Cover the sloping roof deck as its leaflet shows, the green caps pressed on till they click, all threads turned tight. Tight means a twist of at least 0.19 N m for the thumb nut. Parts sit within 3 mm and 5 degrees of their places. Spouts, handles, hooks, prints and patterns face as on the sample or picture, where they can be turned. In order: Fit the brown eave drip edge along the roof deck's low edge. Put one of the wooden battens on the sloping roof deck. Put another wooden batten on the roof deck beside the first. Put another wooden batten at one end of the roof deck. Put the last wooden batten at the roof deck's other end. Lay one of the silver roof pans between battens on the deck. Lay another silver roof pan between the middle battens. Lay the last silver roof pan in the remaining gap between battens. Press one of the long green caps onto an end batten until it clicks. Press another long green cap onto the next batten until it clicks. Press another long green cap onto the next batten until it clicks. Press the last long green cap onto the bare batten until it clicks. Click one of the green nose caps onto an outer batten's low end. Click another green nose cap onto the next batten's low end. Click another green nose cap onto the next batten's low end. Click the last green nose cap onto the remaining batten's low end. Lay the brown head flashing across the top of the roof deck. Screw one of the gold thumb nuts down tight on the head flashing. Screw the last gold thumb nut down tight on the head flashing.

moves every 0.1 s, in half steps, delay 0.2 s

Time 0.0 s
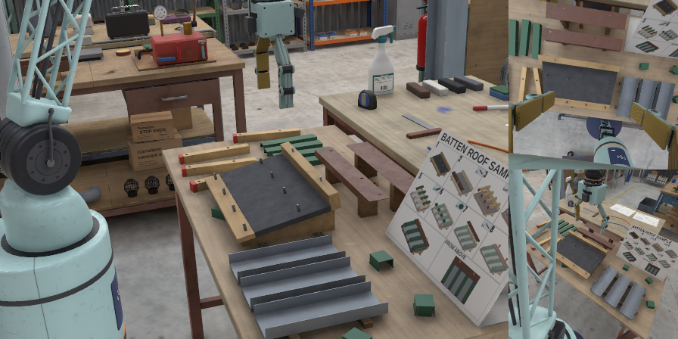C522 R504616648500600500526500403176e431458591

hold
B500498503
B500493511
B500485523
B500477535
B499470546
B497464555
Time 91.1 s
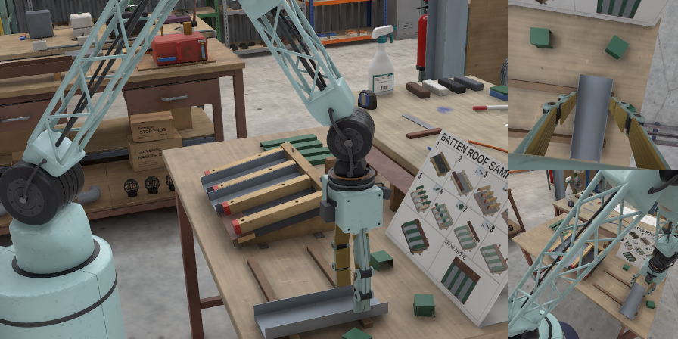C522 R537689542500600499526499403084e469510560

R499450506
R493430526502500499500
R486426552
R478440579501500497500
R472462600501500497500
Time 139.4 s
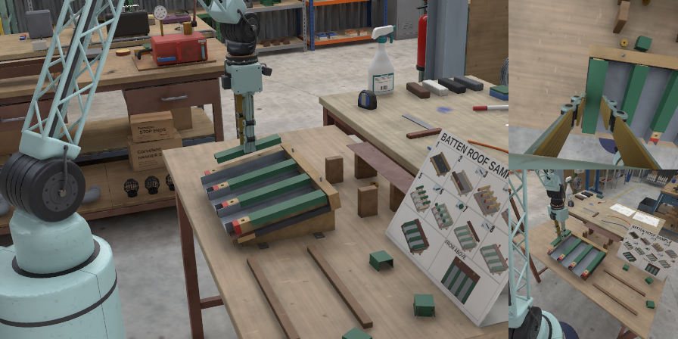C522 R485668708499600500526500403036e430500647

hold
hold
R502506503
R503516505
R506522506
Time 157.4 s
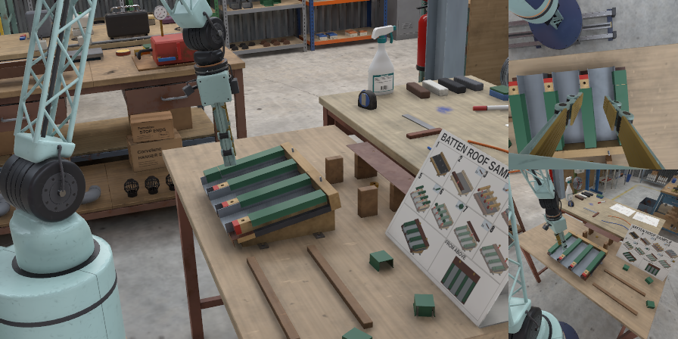C522 R473663680511599502500498600055e413487626

R573472419498530504500
R573474419495530503500
R573474419495530503500
R573474419498530504500
R573472419498530504500
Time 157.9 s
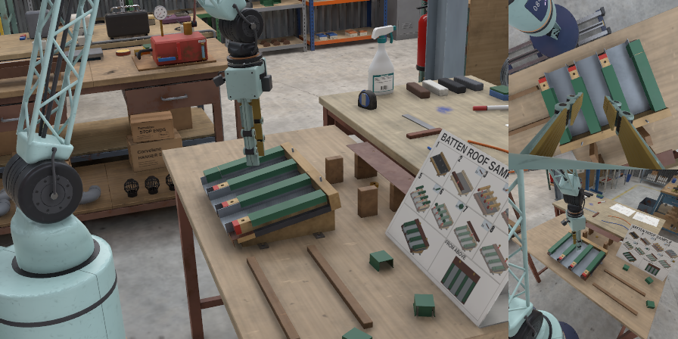C522 R492656659504600501527498596055e420486614

R575472420498530504500
R575474420498530504500
R576474419499530503500
R575476420499530503500
R573474419499528503500
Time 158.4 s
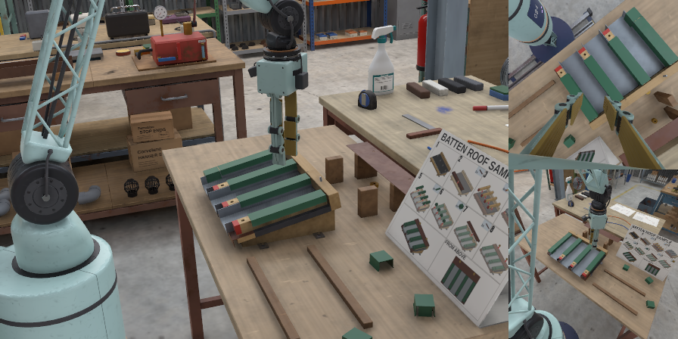C522 R513647636498600502554499584055e430488603

R575474420501528504500
R575474420502530503500
R574478423502532503500
R571482425502534503500
R565492431502534503500
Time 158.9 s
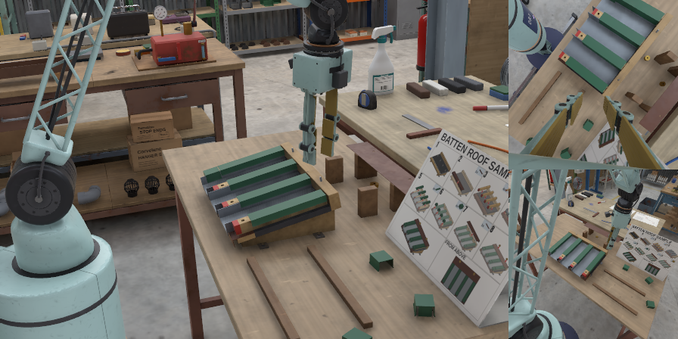C522 R532640615494600507574500567055e441491593

R556500440504534502500
R548506449504536502500
R544514454504534499500
R547526451502524499500
R552542445502514499500
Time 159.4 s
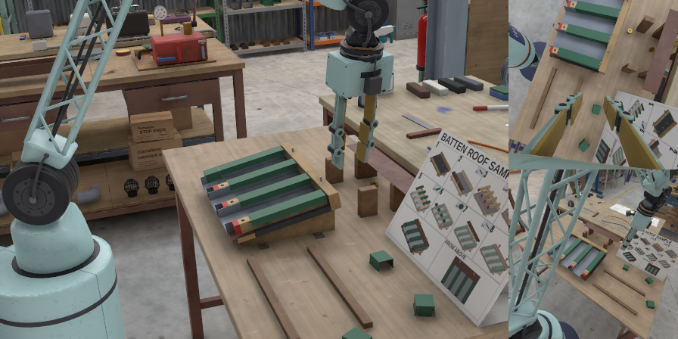C522 R548638599493599515592501540055e452496584

R554568448
R544588454
R530600469
R519606481
R509606492
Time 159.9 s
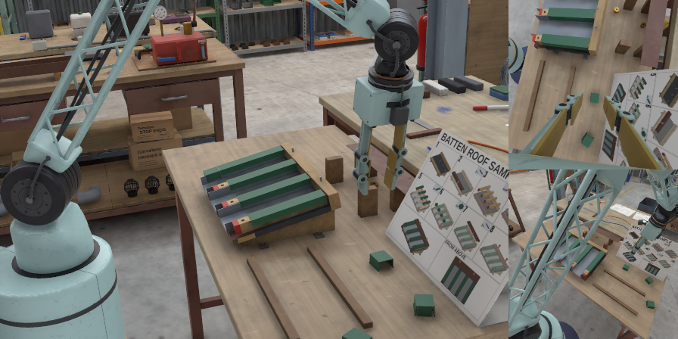C522 R560654586493598518595501532055e469507577

R505602497
R500588500
R499570503
R498548504
R497532502
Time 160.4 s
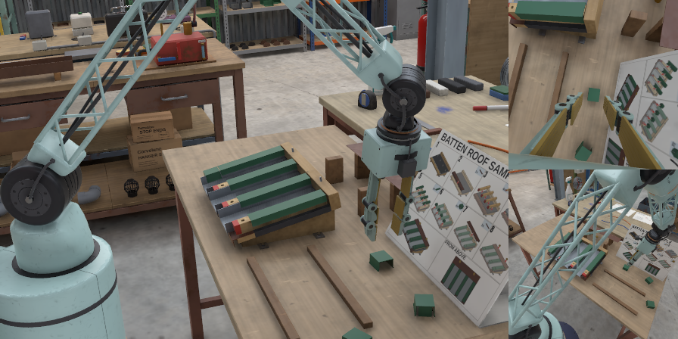C522 R562678584493598517595501532055e480516576

R498514501
R500504500
hold
hold
R501518504
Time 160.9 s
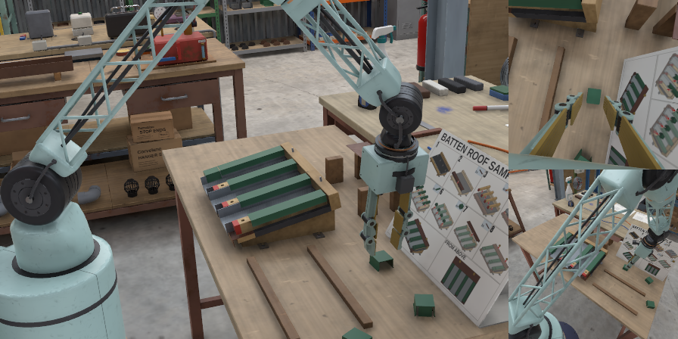C522 R562686585494598517595500532055e483519576

R500536507
R501546509
R498538508
R499530506
R498526504
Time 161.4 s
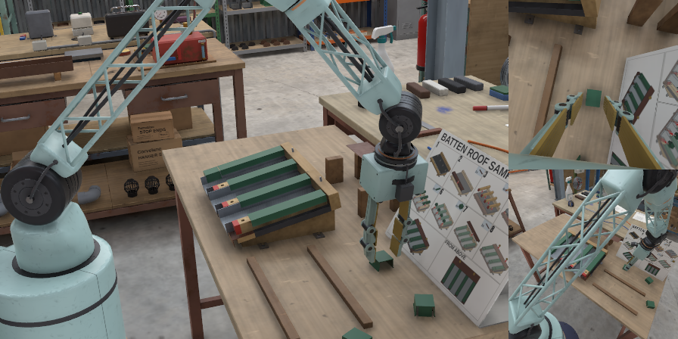C522 R562692586494598517595500532055e486522577

hold
hold
R500498500
R500500500499500498472
hold
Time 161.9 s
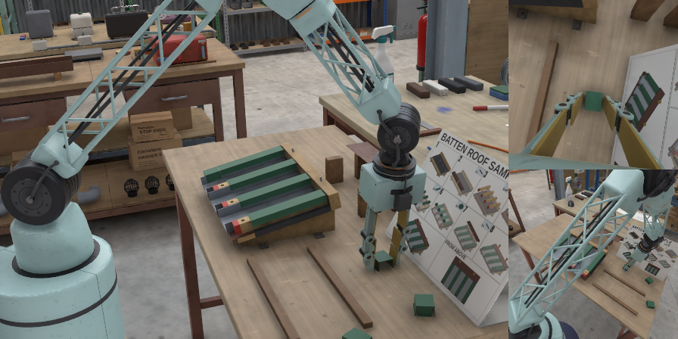C522 R561697587495598517595500532055e489524577

hold
hold
hold
hold
R500496500
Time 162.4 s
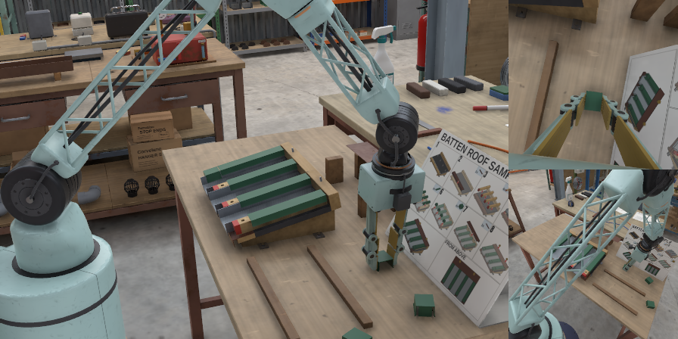C522 R561697587495599516595499532037e488524578

R500478500
R500452500
R498422501
R498404504
R488394510
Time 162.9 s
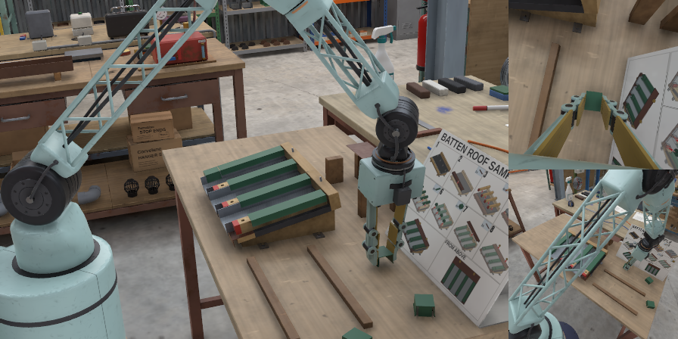C522 R561690587496599516595499532036e483519578

R479400519
R461414532
R450430544501496504500
R450456544499482503500
R457476537497470502500
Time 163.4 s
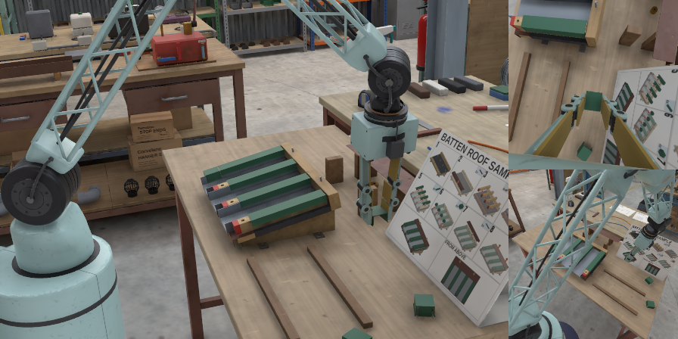C522 R557667591496599516595498532036e469507581

R455492537497464502500
R449496546497464502500
R436502556497464499500
R426506565497464499500
R418508568497464499500
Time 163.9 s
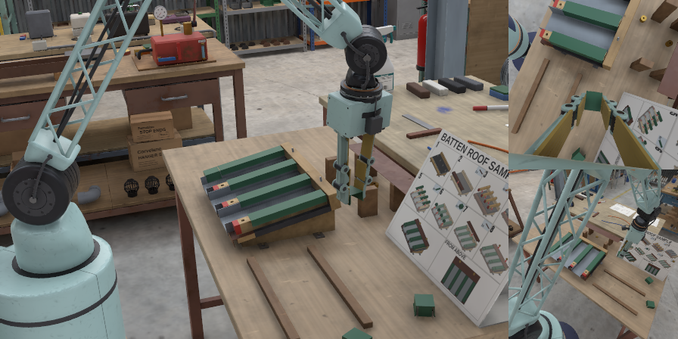C522 R544660602493599511584500554036e459501588

R416508569500464500500
R417510571500464500500
R417510571500464500500
R418512572500464500500
R417512571500464500500
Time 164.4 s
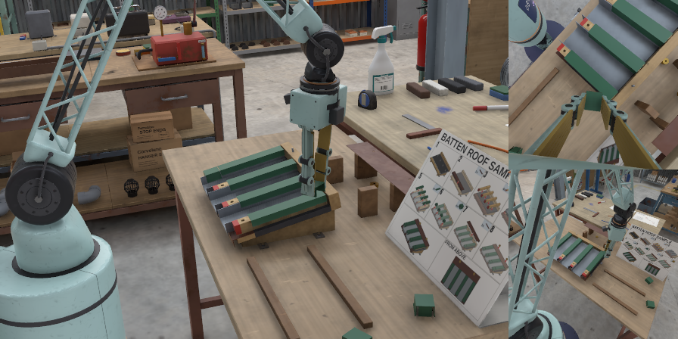C522 R523662620493600506562500579036e447494599

R417512571500464500500
R418510572502466499500
R418510572502466499500
R417512571503464501500
R417512571503464501500
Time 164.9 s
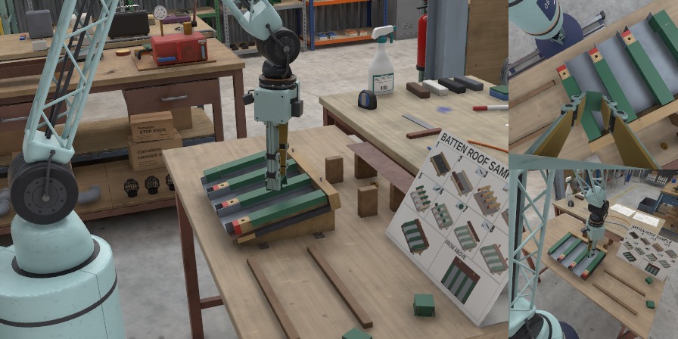C522 R499666640496600500530501596036e432490611

R418512572503464501500
R418512572503464501500
R418512572504466499500
R422510570504466499500
R427512564504468499500
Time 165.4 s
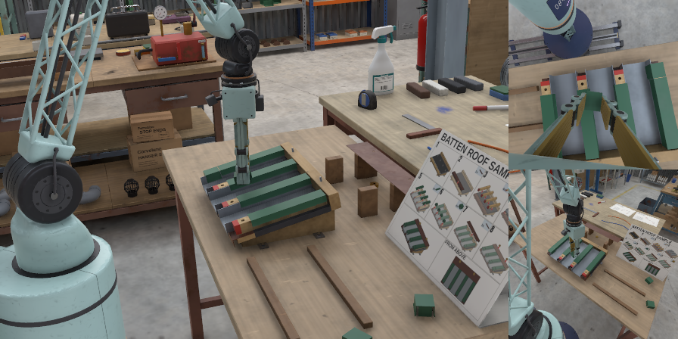C522 R477669659499600498496502600036e422488621

R446518549504476502500
R468522531504484502500
R488524518
R498522508
R503516501
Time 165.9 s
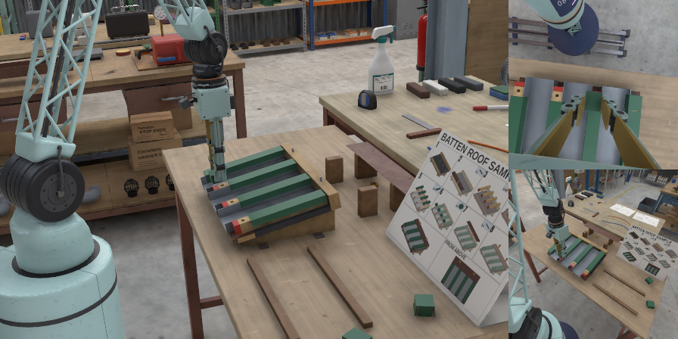C522 R463673672501600499474502597036e418489629

hold
hold
R501500502500500500500
hold
R500500500
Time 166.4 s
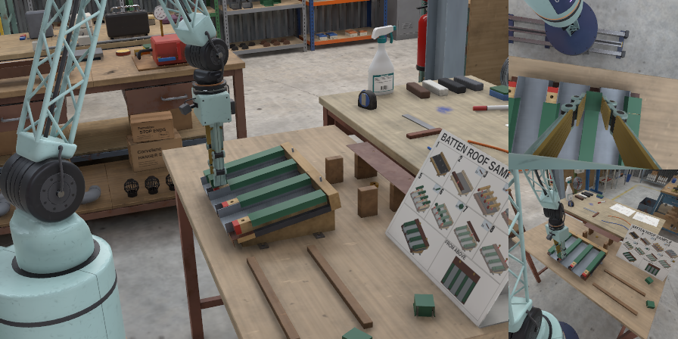C522 R463676673500600500474500597036e420490630

R500500500
R501506502
R502512503502500499500
R502514503
R501512502
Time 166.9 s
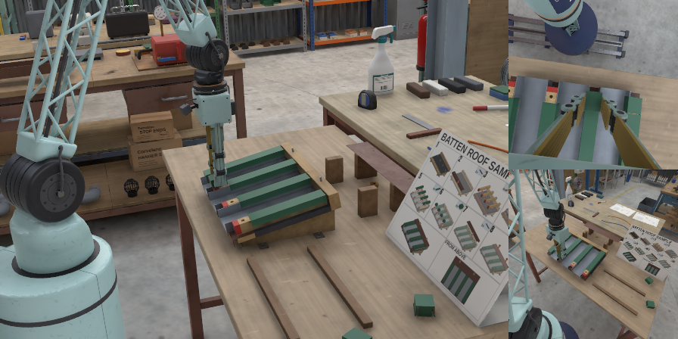C522 R463677673500600500474500597036e420490631

R503512501
R502512499
hold
R500502500
hold
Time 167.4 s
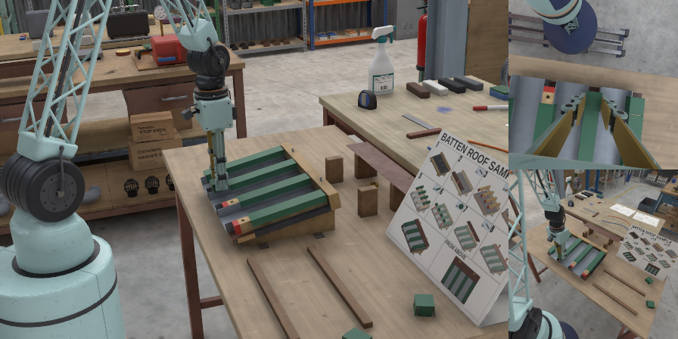C522 R464680673501600501474500597036e423492633

hold
R503508501
R504514502
R506518501
R506516501
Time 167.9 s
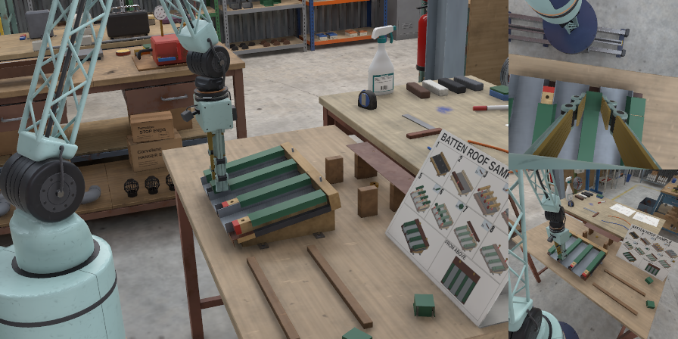C522 R464682673501600501474500597036e424493634

R503518501
R501520502
R503522501
R503528501
R503532501
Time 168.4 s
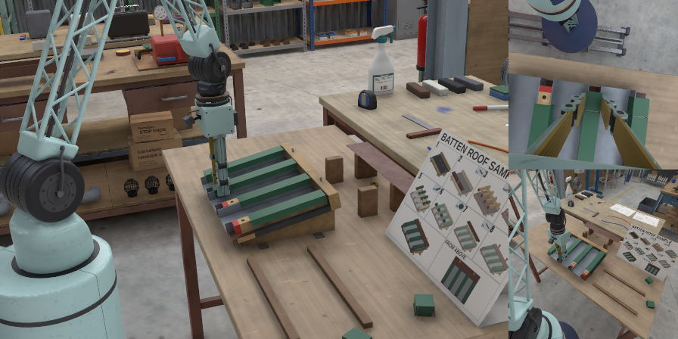C522 R465684674501600501474500597036e426494636

R504532502
R504532502
hold
R503524501
R503514501
R500506500
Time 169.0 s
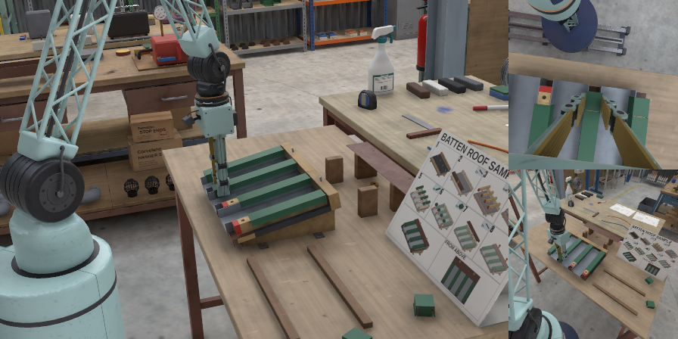C522 R465684674502600501474500597036e426494636

R500498500
R500492500
R500490500
hold
R500498500
